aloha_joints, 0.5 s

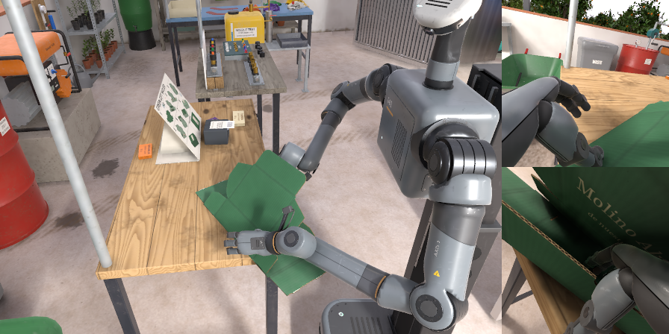R joints 18 63 -62 121 19 -38 40, 453 -124 815, 3 3 -100, 78 62 4, 96, tips 17 -13 122, 29 106 123, 6 107 124, -18 107 121. L joints 3 33 -46 103 -23 -26 110, 534 36 855, 30 -70 -65, -95 -28 -14, 57, tips 17 -10 123, 27 -83 124, 6 -83 125, -16 -84 121. Torso joints 702. Base. Camera 451 849 1655, 5 -83 -55, -100 -4 -3
[0.048, 0.577, -0.802, 1.796, -0.398, -0.453, 1.919, 0.59, 0.017, -0.010, 0.123, 0.027, -0.083, 0.124, 0.006, -0.083, 0.125, -0.016, -0.084, 0.121, 0.322, 1.092, -1.088, 2.110, 0.333, -0.661, 0.692, 1.00, 0.017, -0.013, 0.122, 0.029, 0.106, 0.123, 0.006, 0.107, 0.124, -0.018, 0.107, 0.121, 0.702, 0.000, 0.000, 0.000]

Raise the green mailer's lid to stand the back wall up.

[0.025, 0.533, -0.794, 1.744, -0.444, -0.419, 1.916, 0.65, 0.012, -0.004, 0.121, 0.027, -0.083, 0.124, 0.006, -0.083, 0.125, -0.016, -0.084, 0.121, 0.353, 1.085, -1.113, 2.089, 0.388, -0.683, 0.673, 1.00, 0.017, -0.013, 0.122, 0.030, 0.106, 0.124, 0.006, 0.101, 0.127, -0.018, 0.107, 0.121, 0.701, 0.000, 0.000, 0.000]
